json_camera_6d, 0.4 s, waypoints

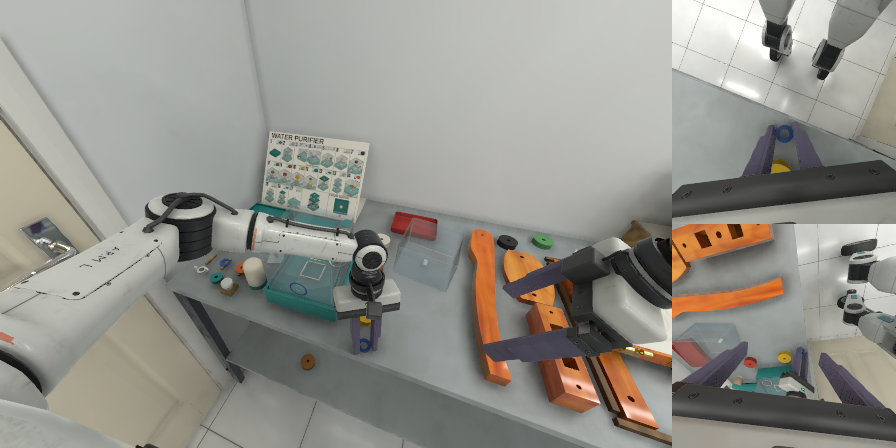R 273 150 389, -33 54 77, -63 48 -61, 128. L 67 279 559, 4 90 44, -98 11 -14, 31. Base. Head 20 38. Camera 579, 0 -79 -62
{"right": {"position": [0.273, 0.150, 0.389], "rotation": [0.700, 0.689, -0.189, -0.635, 0.478, -0.607], "gripper": 0.128}, "left": {"position": [0.067, 0.279, 0.559], "rotation": [0.174, 0.432, -0.885, -0.984, 0.108, -0.141], "gripper": 0.031}, "base": [0.000, 0.000, 0.000], "head": [0.349, 0.666]}

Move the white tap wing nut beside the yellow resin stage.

{"right": {"position": [0.273, 0.150, 0.389], "rotation": [0.700, 0.689, -0.189, -0.635, 0.478, -0.607], "gripper": 0.128}, "left": {"position": [0.066, 0.272, 0.553], "rotation": [0.173, 0.430, -0.886, -0.984, 0.108, -0.140], "gripper": 0.042}, "base": [0.000, 0.000, 0.000], "head": [0.349, 0.666]}
